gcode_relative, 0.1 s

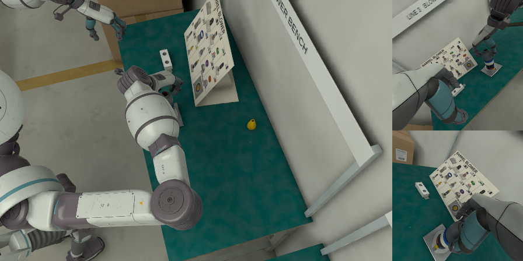R 697 -82 167, 1 -2 -100, 100 6 1, 62, tips 22 17 153, 30 98 155, 6 99 154. L 655 219 275, -1 0 -100, -80 60 0, 69, tips 22 -13 154, 30 -103 155, 6 -103 155. Base. Camera 330 -762 1340, 28 36 -89, 78 -63 -2

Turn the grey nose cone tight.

T1 G91 G1 X-0.8 Y-0.4 Z-0.1 A0.0 B0.1 C9.0 S61.4
T2 G91 G1 X0.0 Y0.0 Z0.0 A0.0 B0.0 C0.0 S69.6
